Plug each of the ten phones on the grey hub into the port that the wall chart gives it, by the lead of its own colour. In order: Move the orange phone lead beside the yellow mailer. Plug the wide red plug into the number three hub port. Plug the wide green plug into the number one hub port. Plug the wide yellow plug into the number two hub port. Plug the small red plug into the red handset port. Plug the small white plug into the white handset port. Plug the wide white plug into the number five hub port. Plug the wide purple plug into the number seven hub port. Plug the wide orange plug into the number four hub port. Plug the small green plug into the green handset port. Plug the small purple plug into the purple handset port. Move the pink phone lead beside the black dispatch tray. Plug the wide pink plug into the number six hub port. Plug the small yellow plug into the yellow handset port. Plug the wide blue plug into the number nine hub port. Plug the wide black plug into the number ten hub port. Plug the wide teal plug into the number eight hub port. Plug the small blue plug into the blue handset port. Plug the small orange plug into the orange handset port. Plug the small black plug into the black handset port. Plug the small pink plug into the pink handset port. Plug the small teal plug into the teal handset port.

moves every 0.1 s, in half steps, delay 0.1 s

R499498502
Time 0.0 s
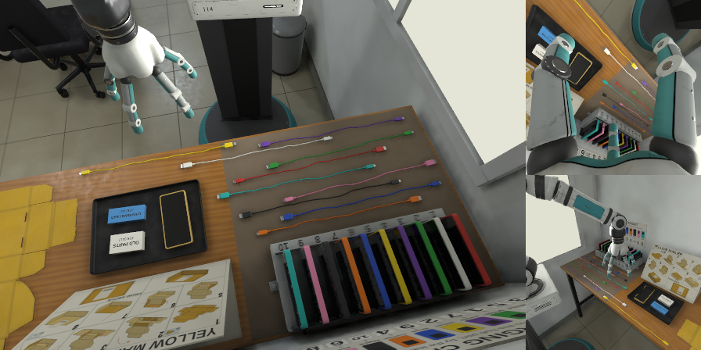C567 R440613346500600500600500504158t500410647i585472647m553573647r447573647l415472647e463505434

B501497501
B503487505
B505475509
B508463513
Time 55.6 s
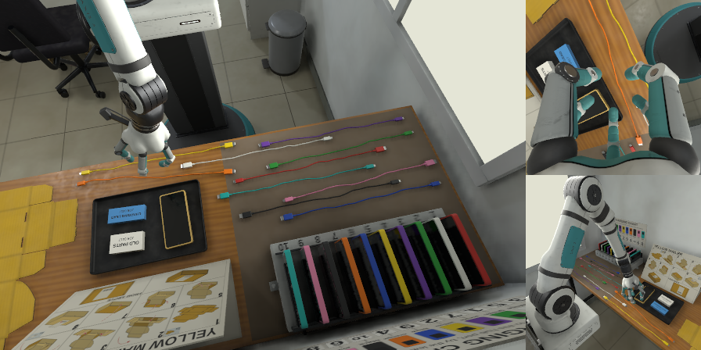C567 R421663334466593491591536523067t500459647i539487647m525533647r476533646l460487647e425517389

R568496510486532493500
R569496512485534491500
R567496512486534493500
R567494512486532493500
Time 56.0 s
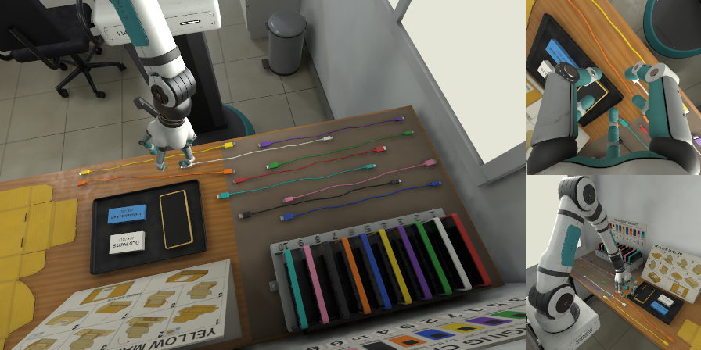C567 R436662336467594488594532495067t500459647i539487647m525533647r476533646l460487647e432517392

R568494510488532493500
R569492512489532490500
R569490512489532490500
R569488512492534492500
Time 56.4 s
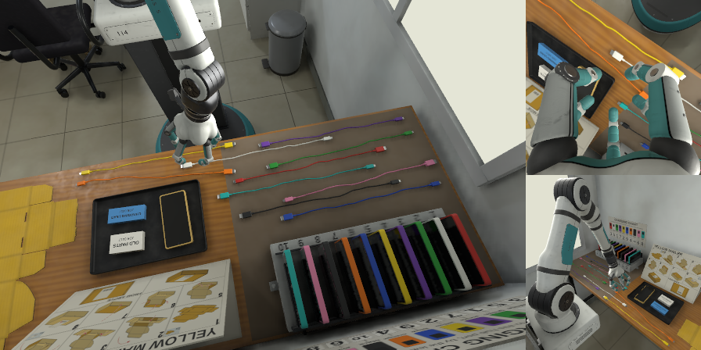C567 R452661338470594487592525469067t500459647i539487647m525533647r476533646l460487647e438518394

R571486511492534492500
R573486511491534490500
R573486511493534489500
R571486511493534489500
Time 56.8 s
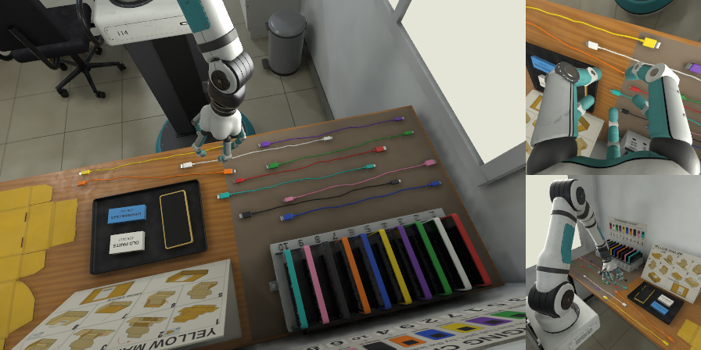C567 R469658340472596489582517445067t500459647i539487647m525533647r476533646l460487647e444519396

R571486511491534490500
R571486513491534490500
R571486513494534491500
R571484511494534491500
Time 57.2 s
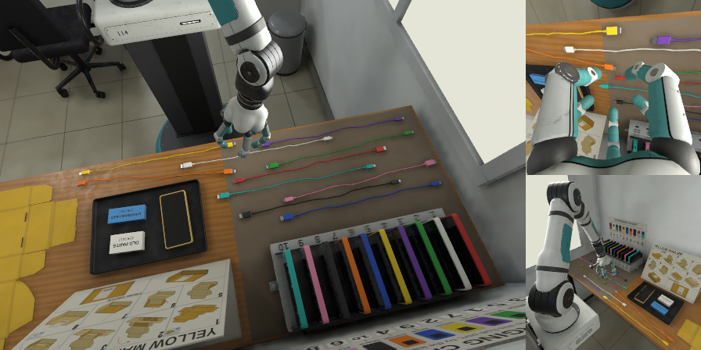C567 R485655343476597490565508425067t500459647i539487647m525533647r476533646l460487647e449521398

R573484511491534490500
R571486511491532490500
R571486513494532491500
R573484513496534491500
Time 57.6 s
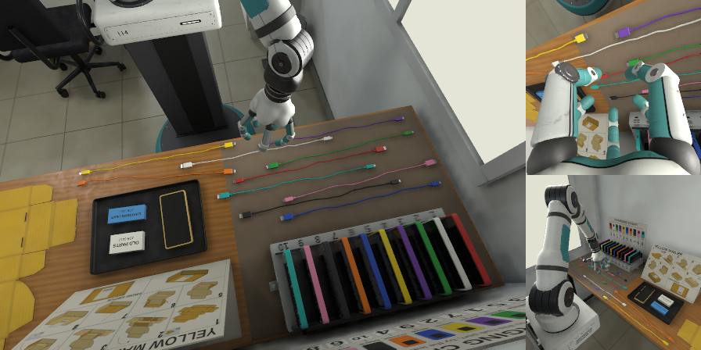C567 R502652345480597490544500410067t500459647i539487647m525533647r476533646l460487647e455523399

R577484512498536490500
R577484512500536492500
R575486512500534492500
R575486512498534492500
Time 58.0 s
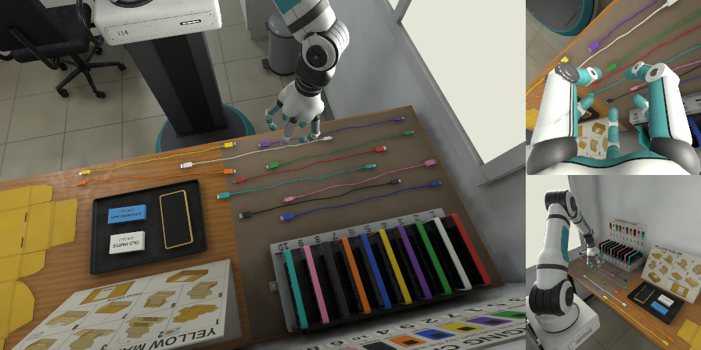C567 R517650347483598493522497402067t500459647i539487647m525533647r476533646l460487647e460527400

R571484511498534492500
R560486510501528494500
R549488508501522494500
R539490507499518494500
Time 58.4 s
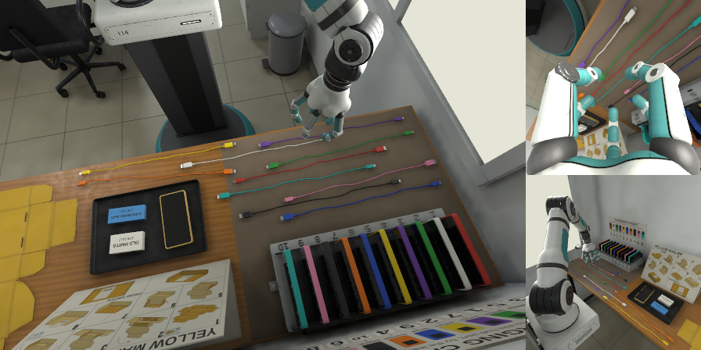C567 R532647349486599497498496400067t500459647i539487647m525533647r476533646l460487647e466533399

R531492507499514496500
R516494504500508498500
hold
hold
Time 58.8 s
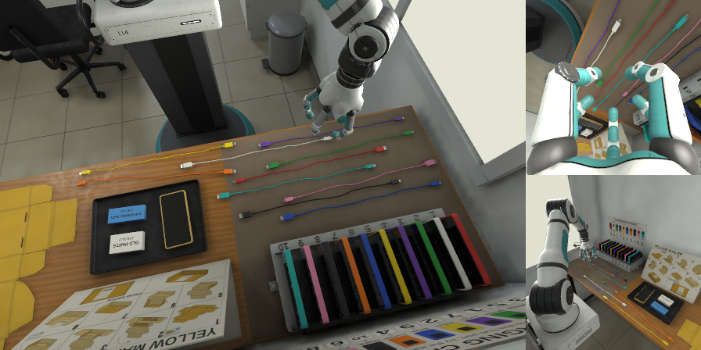C567 R538646350487599497489496401067t500459647i539487647m525533647r476533646l460487647e469536399

R498498500
hold
B500503500
B501512500
B503526500
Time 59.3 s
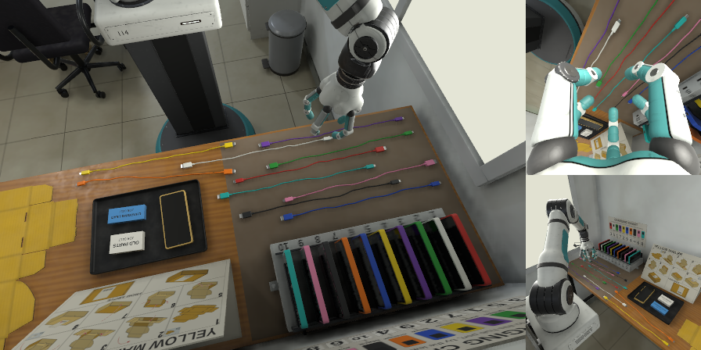C567 R539646350488599497489496401067t500459647i539487647m525533647r476533646l460487647e471536400

B505538500
B506547500
B506552500
B506554501
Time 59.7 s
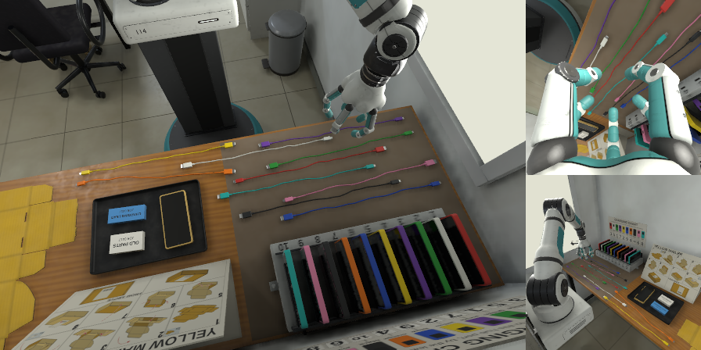C567 R557647352488599497490496401067t500459647i539487647m525533647r476533646l460487647e490536401

B506551501
B506545500
B505537500
B503525500
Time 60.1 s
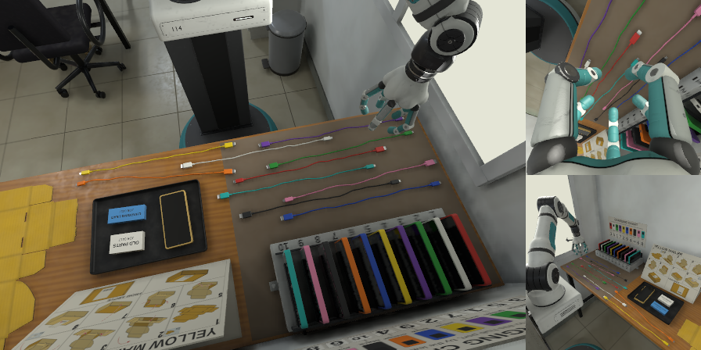C567 R578646354488599497490496401067t500459647i539487647m525533647r476533646l460487647e510536403

B501511500
hold
hold
hold
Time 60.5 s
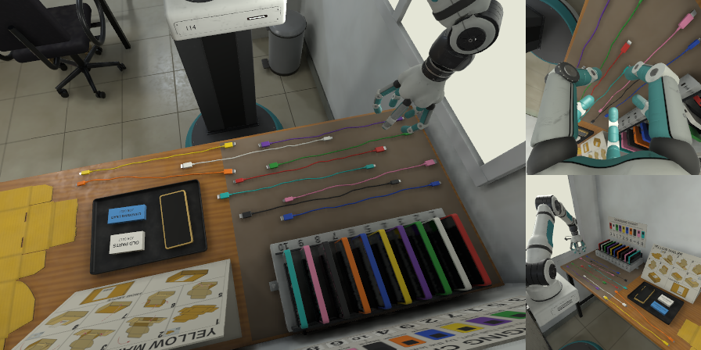C567 R582646354488599497490496401067t500459647i539487647m525533647r476533646l460487647e513535404

hold
hold
hold
hold
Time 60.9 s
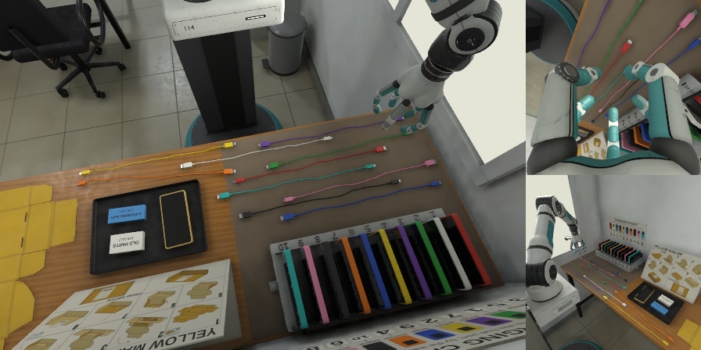C567 R582646354488599497490496401067t500459647i539487647m525533647r476533646l460487647e513536404

hold
R499504502e504510499
R499518502e504524499
R496534501e504538499
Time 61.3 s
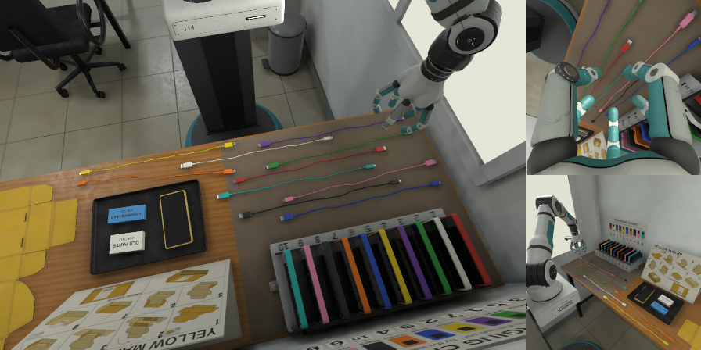C567 R582647354488599497490496401067t500459647i539487647m525533647r476533646l460487647e513536404

R496546501e504546499
R498546500e504548499
R499542502e504546499
R497536503e502542500
